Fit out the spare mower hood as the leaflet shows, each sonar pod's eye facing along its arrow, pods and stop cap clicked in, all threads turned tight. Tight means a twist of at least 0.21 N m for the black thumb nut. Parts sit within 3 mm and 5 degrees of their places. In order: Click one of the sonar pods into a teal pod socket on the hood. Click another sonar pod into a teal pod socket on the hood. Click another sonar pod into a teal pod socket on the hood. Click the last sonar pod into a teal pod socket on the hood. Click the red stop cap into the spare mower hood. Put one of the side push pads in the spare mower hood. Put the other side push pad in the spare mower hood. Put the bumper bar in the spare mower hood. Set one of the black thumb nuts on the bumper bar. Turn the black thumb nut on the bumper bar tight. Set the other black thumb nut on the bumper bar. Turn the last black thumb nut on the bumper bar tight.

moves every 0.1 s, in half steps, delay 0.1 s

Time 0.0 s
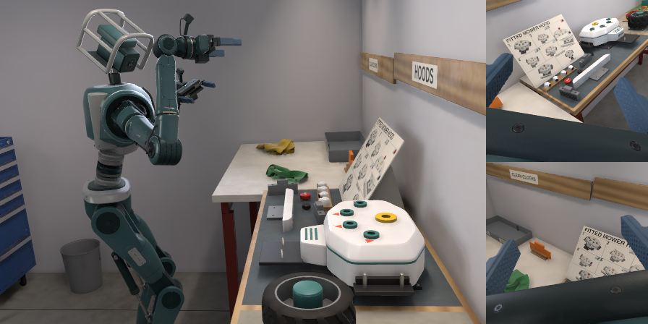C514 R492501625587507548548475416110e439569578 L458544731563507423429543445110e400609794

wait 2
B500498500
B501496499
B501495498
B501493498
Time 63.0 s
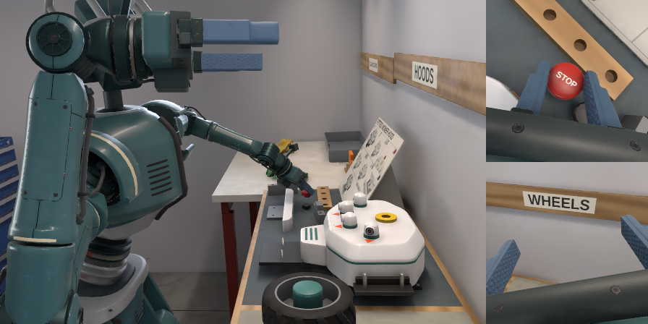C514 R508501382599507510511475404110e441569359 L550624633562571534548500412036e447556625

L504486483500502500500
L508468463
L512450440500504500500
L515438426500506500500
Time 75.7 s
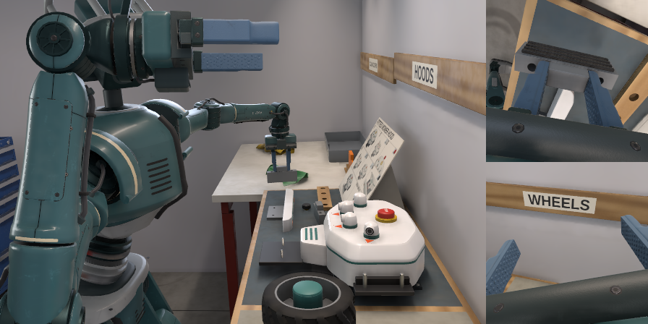C514 R508501382599507510511475404110e441570360 L529613664500600500600500502039e467552622

L508480405
L510480397498504500500
L513480394498504500500
L518482396498504502500
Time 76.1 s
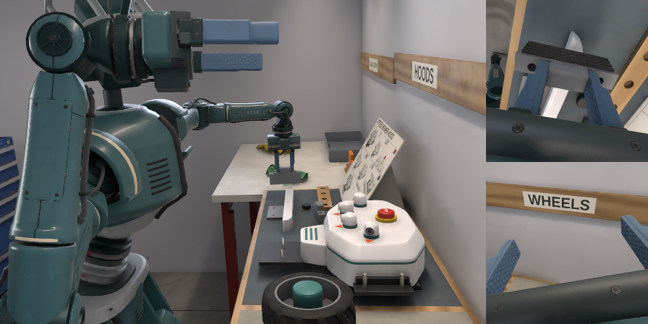C514 R508501382599507510511475404110e441570360 L531609644500600501600500499039e458552624

L520482397498504502500
L524482397
L528482397500504500500
L530482400500504500500
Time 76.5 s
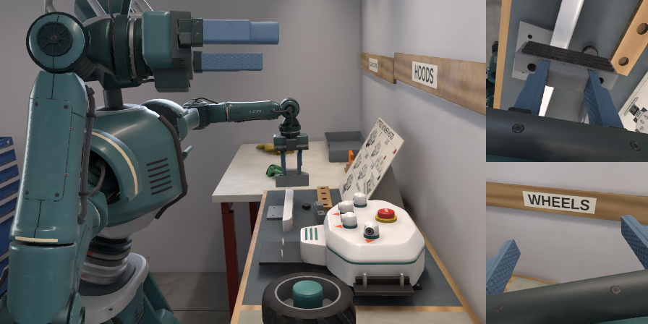C514 R508501382599507510511475404110e441570360 L536605621500600501600500497039e460552624

Re500500498 L534482402500504500500e549488485
L540482403498504500500
L547478405500504500500
L547482405500504500500
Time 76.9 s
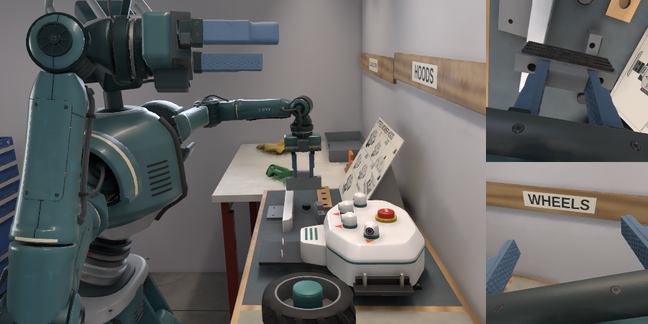C514 R508501382599507510511474404110e441569359 L543601600500600501600500494039e471550621

L551482408500504500500
L555482412500504500500
L560482416500504500500
L562482417500504498500
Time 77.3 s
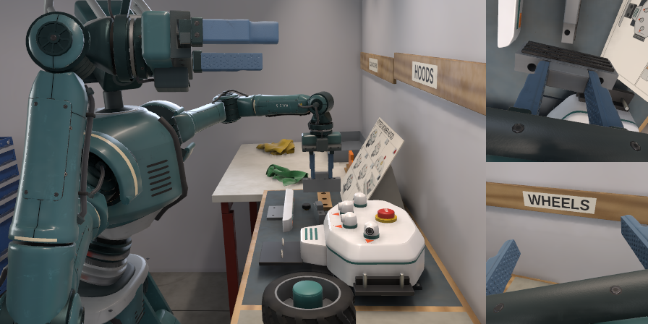C514 R508501382599507510511475404110e441569359 L554597579500600501600501491039e487546612

L564482419500504498500
L565484425
L560488434500504500500e557486430
L544498453e537490448
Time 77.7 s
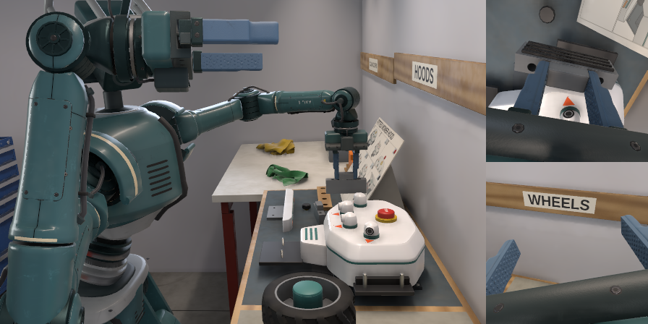C514 R508501382599507510511475404110e441569359 L568593561500600501599500488039e503543597

L525506473
L511508489
hold
hold
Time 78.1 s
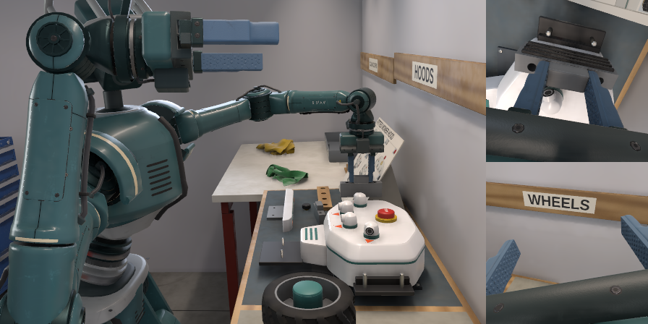C514 R508501382599507510511475404110e441570359 L575593554500600501599500487039e509542589

hold
L500508504
L503520508
L503530512500498500500
L503536512
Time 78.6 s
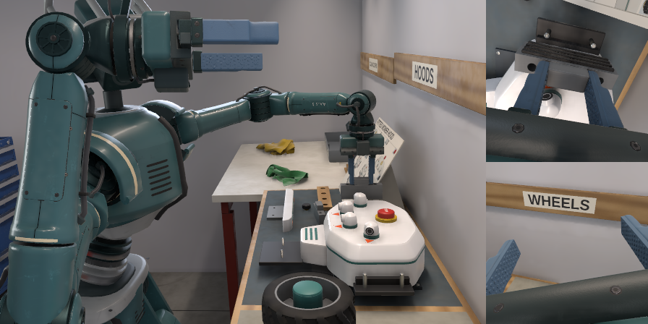C514 R508501382599507510511475404110e441570359 L575596554500600501599500487039e509543589

L503536512
L503532510
L503524506
L500518504
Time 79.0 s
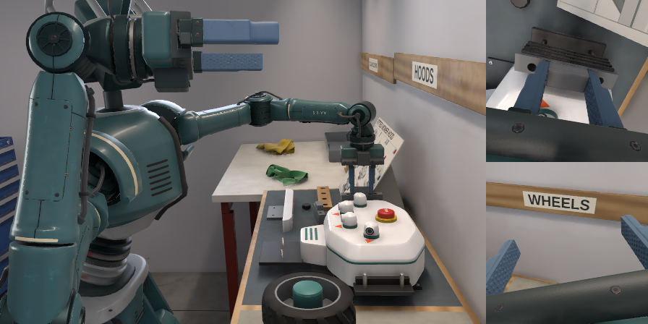C514 R508501382599507510511475404110e441570359 L576603557500600501599500488039e509547590

L500514500
L500514500
L500520500
L498528500
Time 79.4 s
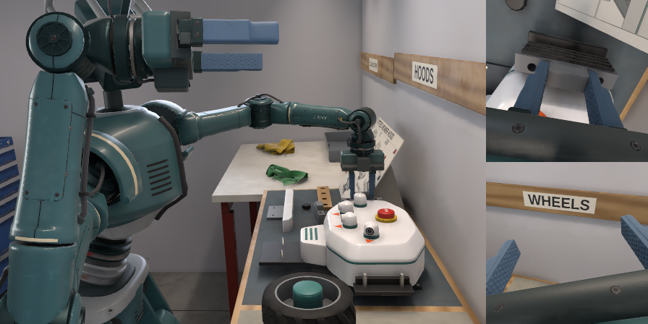C514 R508501382599507510511475404110e441570359 L576607557500600501599500488039e509548590

L498528500
L500524500
L500518500500498500500
L500512500
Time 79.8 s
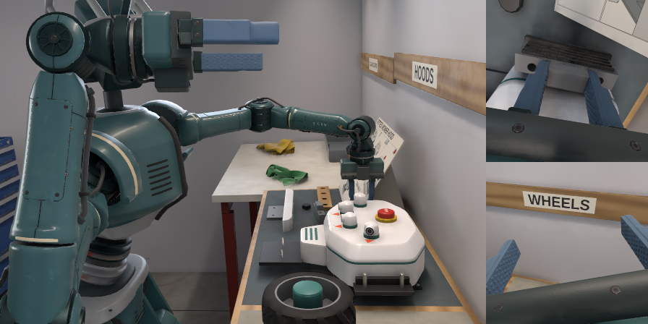C514 R508501382599507510511475404110e441570359 L576613557500600501599500488039e509551590

L500506500
hold
hold
L500504500500500500517
hold
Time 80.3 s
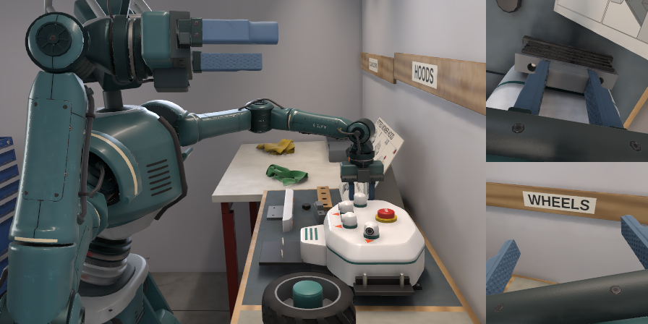C514 R508501382599507510511475404110e441570359 L576614557501600501599499489039e509551590

hold
hold
L500496500
L500486500
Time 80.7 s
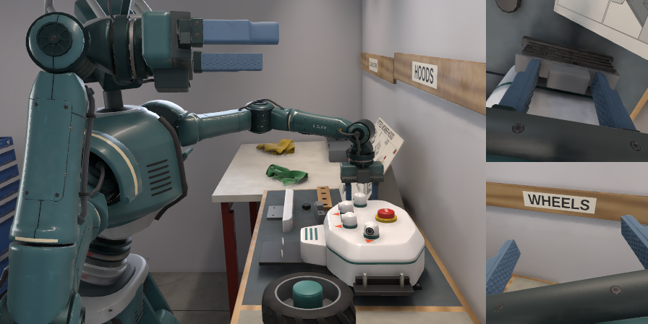C514 R508501382599507510511475404110e441570359 L576615557501600501599499489056e509552590

L500474502500502500500
L495464509500510500500
L489462515500518500500
L484478522500526500500
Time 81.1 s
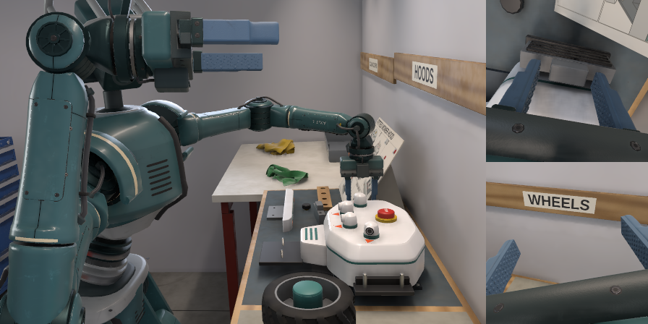C514 R508501382599507510511475404110e441570359 L576610558501600501599499485056e508549591

L483498528500532502500
L481506530500534502500
L481506530498534500500
L481506530498534500500
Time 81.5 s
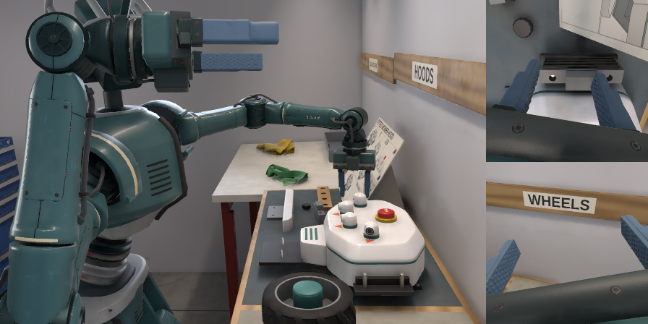C514 R508501382599507510511475404110e441570359 L572607564500600501593500463056e504549596

L479506530500534500500
L479506530500534500500
L481504530500534500500
L481506530500534500500
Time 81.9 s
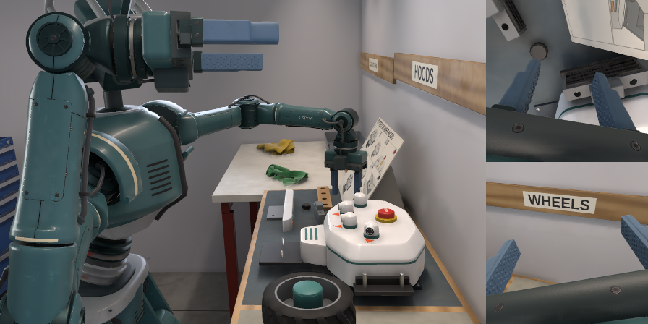C514 R508501382599507510511475404110e441570359 L568609571501600501580500440056e499550602

L479506530500534500500
L479506530500532500500
L481504530500532500500e478496518
L481504530498534502500e480496516
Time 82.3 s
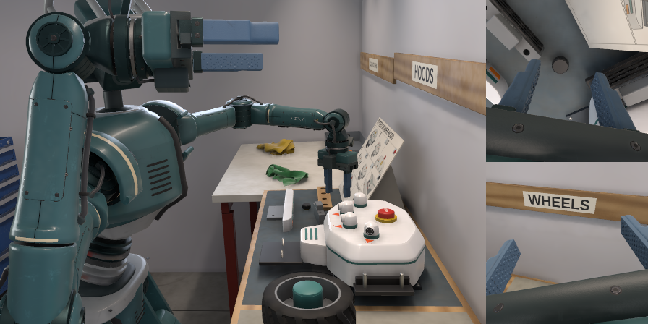C514 R508501382599507510511475404110e441570359 L563610577501600501562500421056e494550607

L481506530498534502500e480502516
L481506530500534500500e474504519
L481504530500534500500e476500517
L481506530500534500500
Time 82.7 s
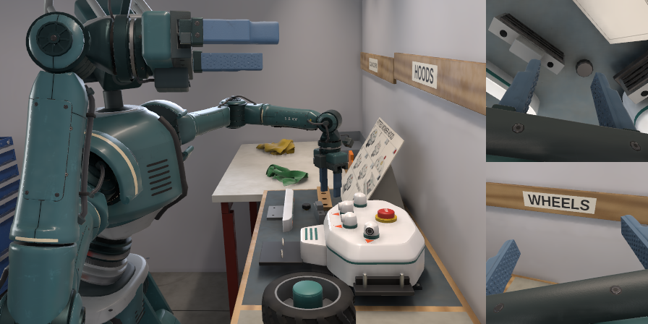C514 R508501382599507510511475404110e441570359 L559611584500600500539500408056e489550611

L481506530500534500500
L479508532500534500500
L481512530500532500500
L486516522500524500500
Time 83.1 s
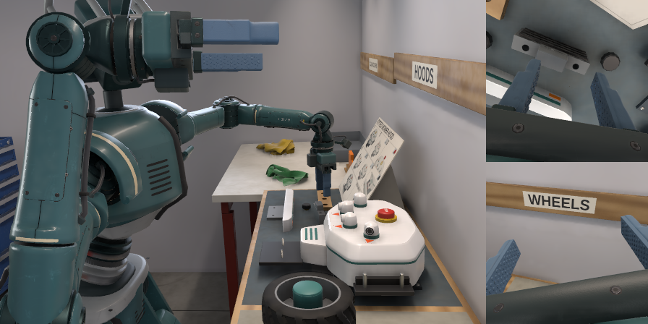C514 R508501382599507510511475404110e441570359 L555613591500600500513500401056e483551615

L491518513500516500500
L495512507500508500500
L498504502
hold
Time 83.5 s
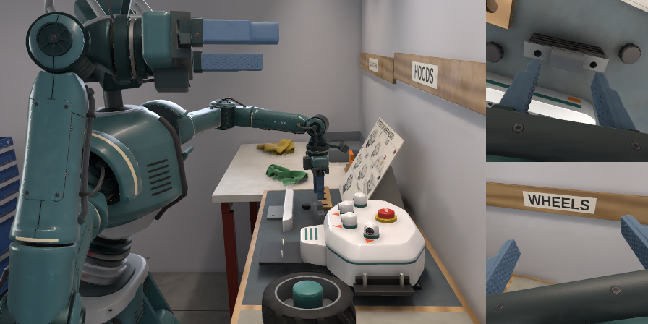C514 R508501382599507510511475404110e441570359 L552616595500600500500500400056e481552616

hold
L500508500
L500518500
L500526502500498500500
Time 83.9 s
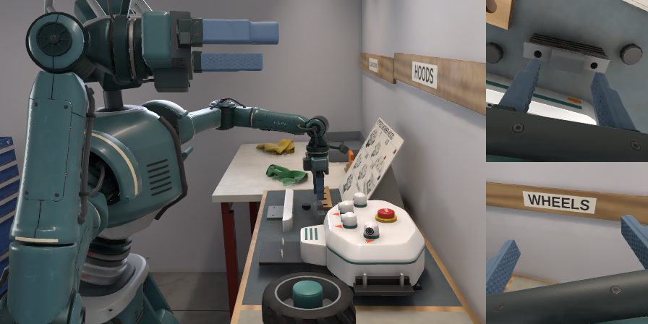C514 R508501382599507510511475404110e441570359 L552617595500600500500500400056e481552616

L500532502
L500532500
L500526500
L500516500
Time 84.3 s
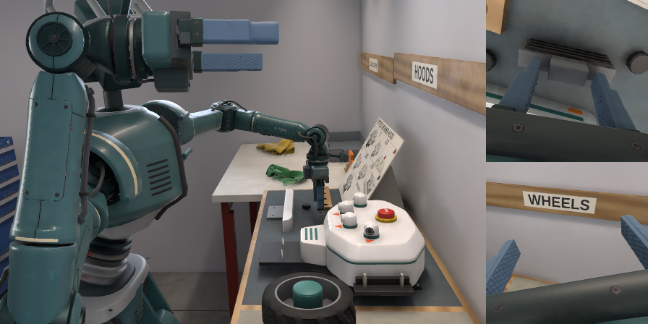C514 R508501382599507510511475404110e441570359 L552624595500600500501500400056e481554616

L500510500
hold
hold
L500498500498500500460
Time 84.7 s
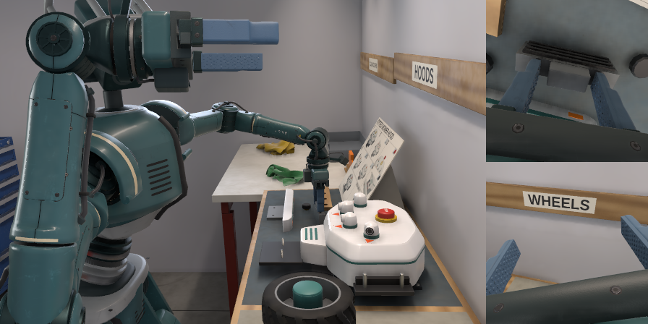C514 R508501382599507510511475404110e441570359 L552626595500600500501500400056e482554616

L500498500498500500460
L500500500500500500460
L500500500500500500460
L500500500500500500460
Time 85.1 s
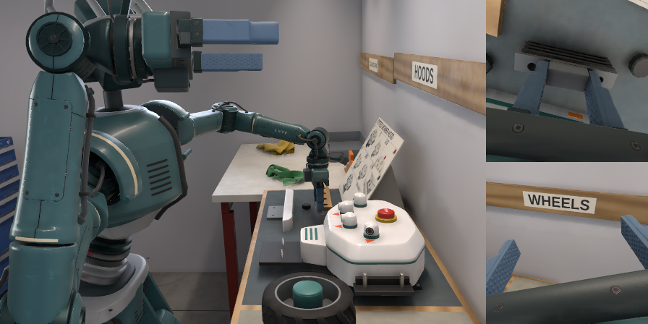C514 R508501382599507510511475404110e441570359 L552626595500600500501500400040e482554616

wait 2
L500496500
L500490500
L500478500
L500468500
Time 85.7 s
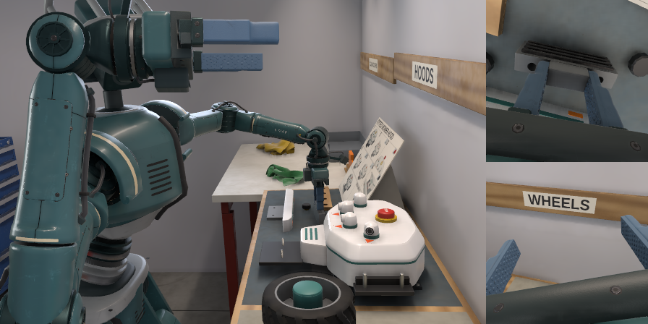C514 R508501382599507510511475404110e441570359 L552625595500600500501500400039e482554616

L500460500
L500456500
L500464500
L500474500
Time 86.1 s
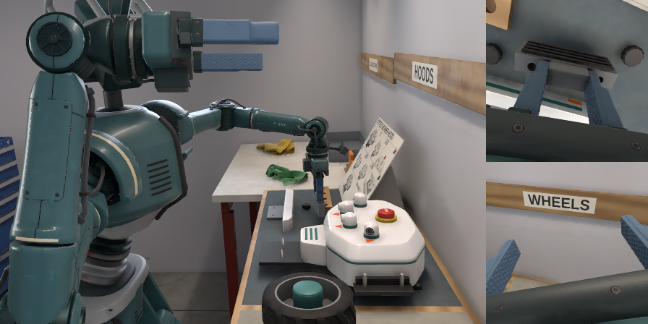C514 R508501382599507510511475404110e441570359 L552616595500600500501500400039e480552616

L500486500
hold
hold
hold
L506486483500508500500
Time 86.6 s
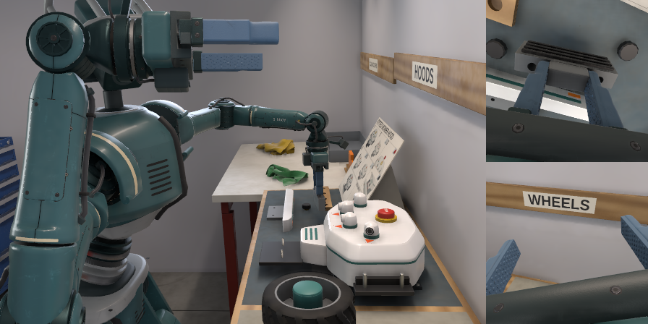C514 R508501382599507510511475404110e441570359 L552613595500600500501500400039e480552617

L514470464500516500500
L525452445500524500500
L529442433500532500500e543474471
L531438427500536500500
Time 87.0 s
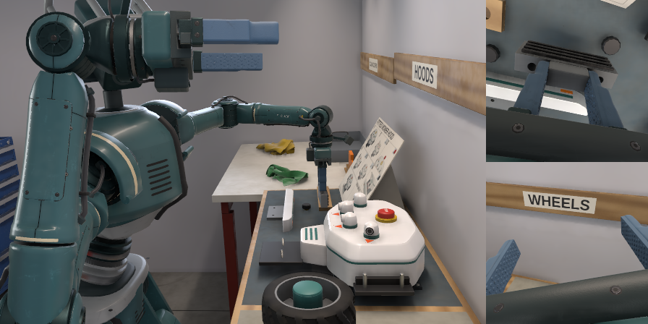C514 R508501382599507510511475404110e441570359 L555607588500600500489500401039e485550614

L531436427500536500500
L531440425500534500500
L528444423498534500500
L526452419498536500500
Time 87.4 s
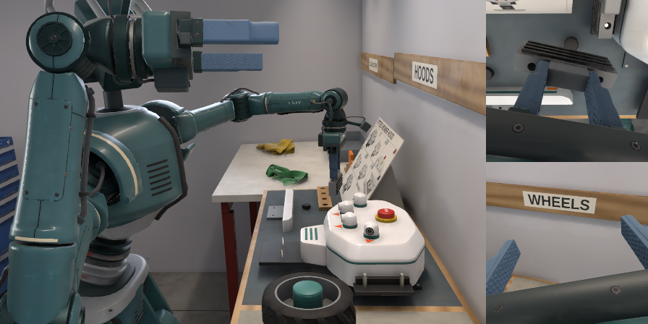C514 R508501382599507510511475404110e441569359 L562593571500600500463500407039e495544606

L526456417500536498500
L523462413500536498500
L519468412500534500500
L519478410500534500500
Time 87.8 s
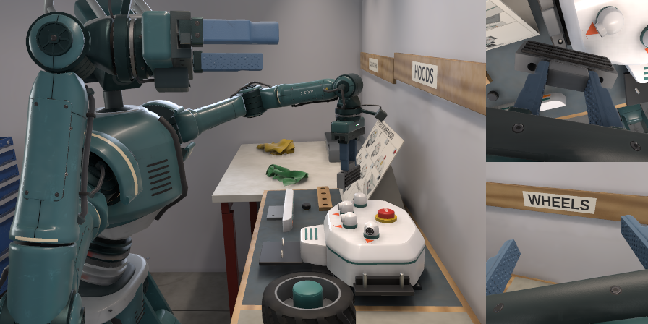C514 R508501382599507510511475404110e441569359 L567583553500600500439500421039e505540594

L517484406498536498500
L512492402498536498500
L510500400500534500500e529492429
L506504401500534500500e527490425
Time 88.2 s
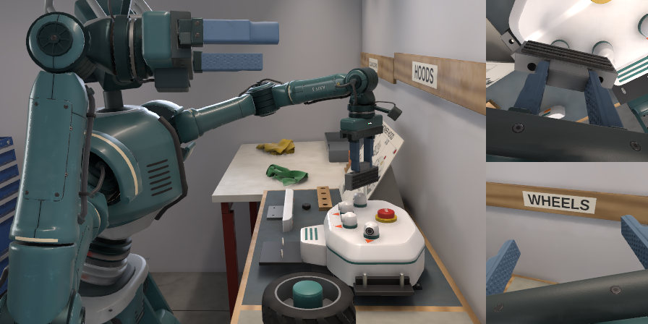C514 R508501382599507510511475404110e441569359 L571579531500600499420500441039e513538579

L502508401500534500500
L498512402498536498500
L496516402498536498500
L492520404500534500500
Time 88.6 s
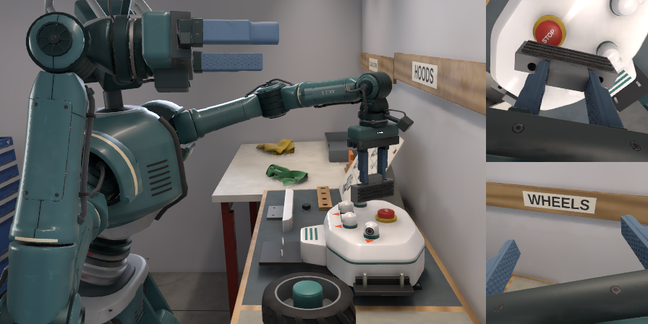C514 R508501382599507510511475404110e441569359 L571581509500600499406499465039e519537562

L488524403500534500500
L484528405498534498500
L481530407498536498500
L479538416498532500500
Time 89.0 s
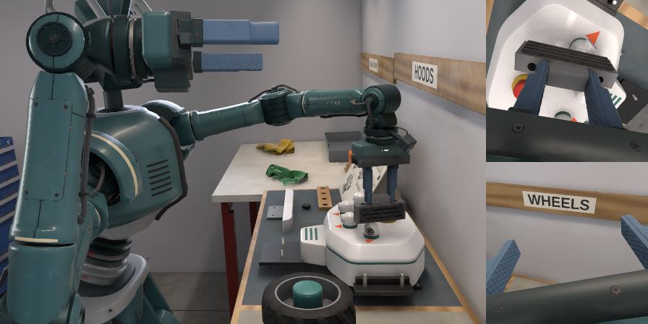C514 R508501382599507510511475404110e441569359 L569586488500600499400500491039e520540545

L484548425500528500500
L491542449500518500500
L493520475498510500500
L497508490
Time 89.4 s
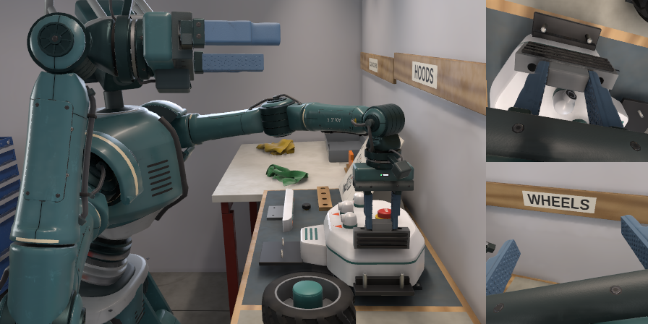C514 R508501382599507510511475404110e441570359 L565594471499600500401499512039e519544531

hold
L500500500
hold
hold
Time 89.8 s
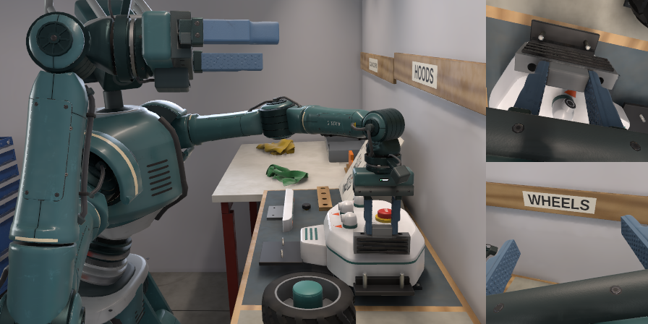C514 R508501382599507510511475404110e441569359 L565595470499600499401500513039e519545531

hold
L500510498
L501520494
L503528492498498500500
L503532492496498500500
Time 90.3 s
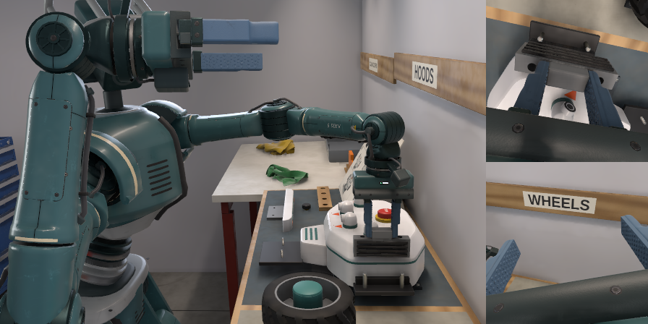C514 R508501382599507510511475404110e441570359 L565598470499600499401499513039e519546530

L503532494496498500500
L502528496
L502520498
L500514498
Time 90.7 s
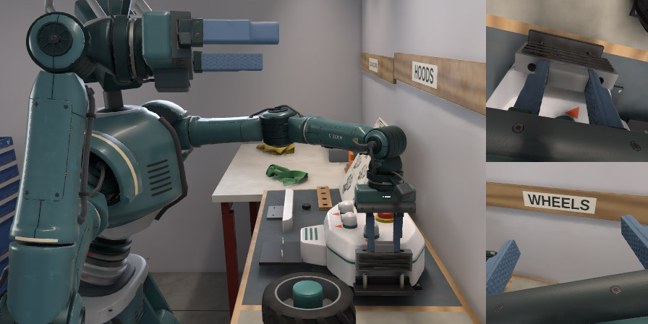C514 R508501382599507510511475404110e441570359 L565604468499600496401499512039e519550529

L500512500
L500514500
L500522500
L500526500
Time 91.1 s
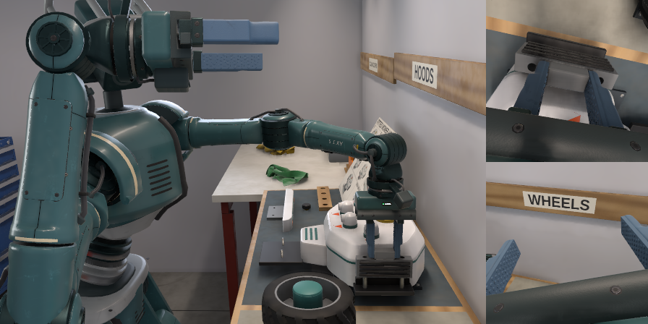C514 R508501382599507510511475404110e441570359 L565608468499600496401499512039e519552529

L500526500500498500500
L500522500
L500516500
L500510500
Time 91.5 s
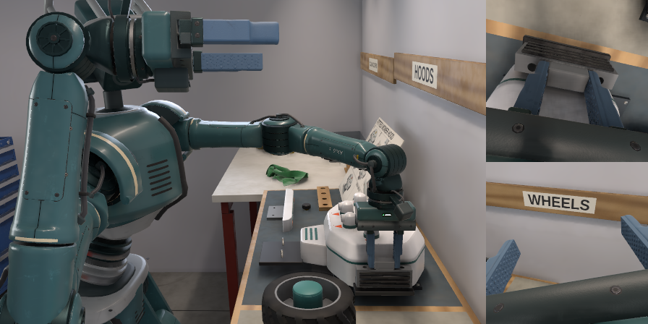C514 R508501382599507510511475404110e441570359 L565613468499600496401499511039e519554529

L500506500
hold
hold
L498506500500502502517
hold
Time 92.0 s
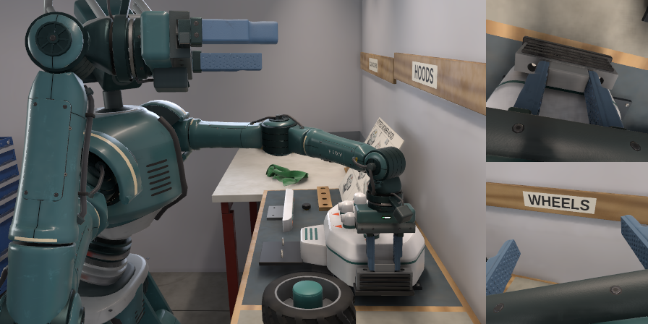C514 R508501382599507510511475404110e441570359 L565614468500600496401500511039e519555529

L500506500498500502500
hold
hold
L500502502
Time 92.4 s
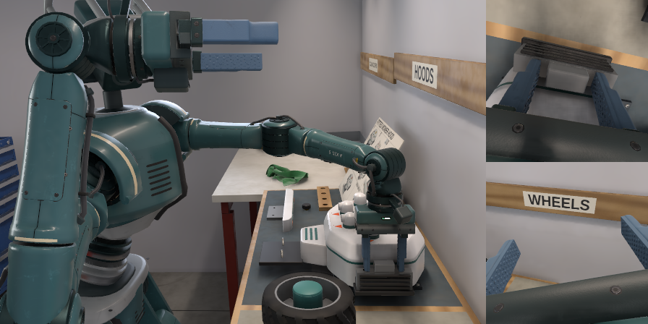C514 R508501382599507510511475404110e441570359 L565615468499600496401500511056e519555529

L500494502
L500482500
L500462504500496498490
L497444514498490496500
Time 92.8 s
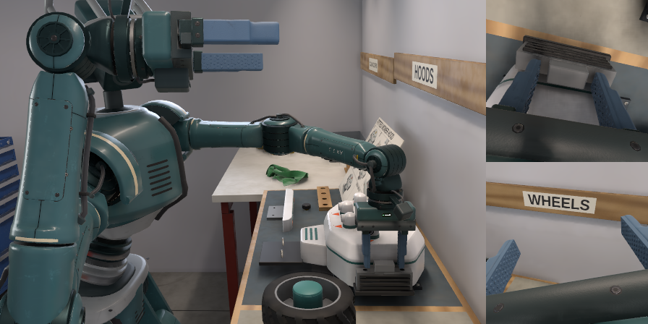C514 R508501382599507510511475404110e441570359 L565612468499600496401500511056e519554530

L497440530493482495500
L496448543491474491500
L497454549489470489500
L495458549489468491500
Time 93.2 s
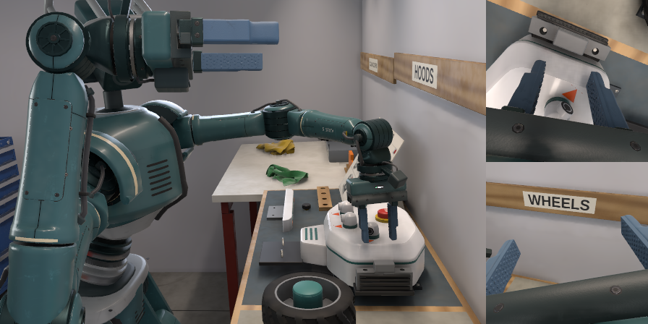C514 R508501382599507510511475404110e441570359 L565600476507599491400506495046e521548542

L495460549489468491500
L495462553491468489500
L496464555491468489500
L496468555489468491500
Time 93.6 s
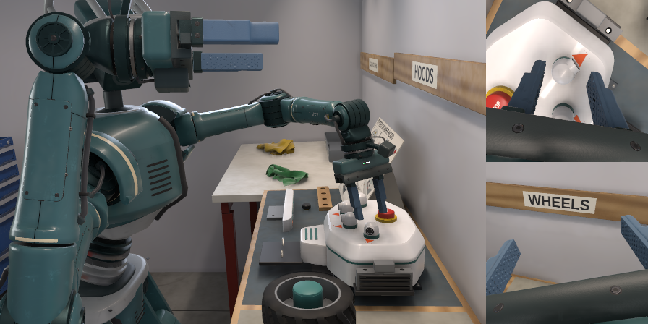C514 R508501382599507510511475404110e441570359 L564591487518597485406513470046e520543560

L496470555489468491500
L496472557491468489500
L496476559491468489500
L496480561489468489500
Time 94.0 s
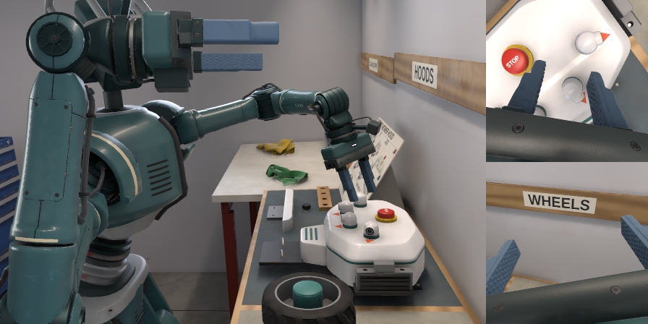C514 R508501382599507510511475404110e441570359 L563584500530594483417517446046e515540575

L494486563489468489500e468494560
L494492563491470491500e466496558
L495496565491470491500e463500556
L493500567489468489500e460510558
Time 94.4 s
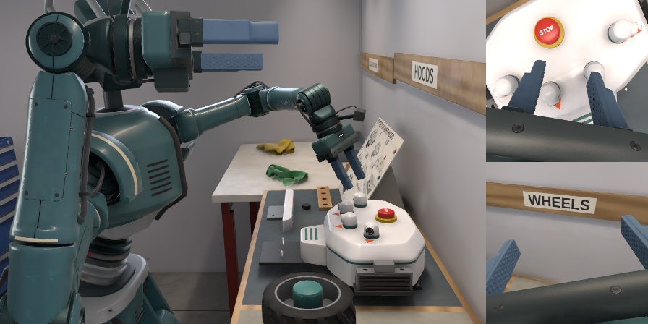C514 R508501382599507510511475404110e441570359 L562581514542589484434518427046e508539589

L493504567489468489500e459516554
L493508567491468489500e459518550
L493512567491468489500e456514547
L495514567491468489500
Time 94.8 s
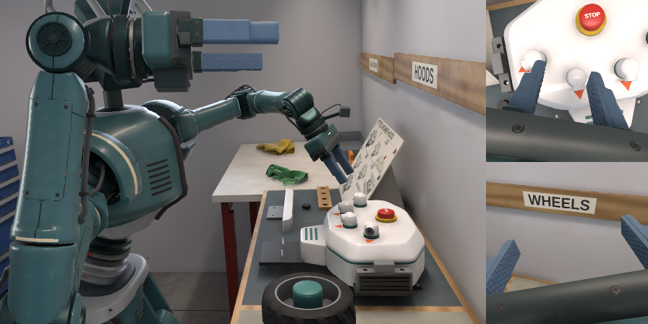C514 R508501382599507510511475404110e441570359 L560582529553584488456516412046e499542601

L495516565491468489500
L493520565489468491500
L493520565489468489500
L493522565491468489500
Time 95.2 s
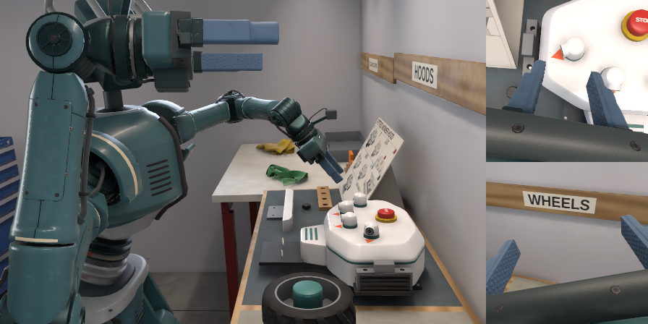C514 R508501382599507510511475404110e441570359 L559586544562578496480510402046e489546611

L493524565491468489500
L493524565489468489500
L494522557491472491500
L494518543493478493500
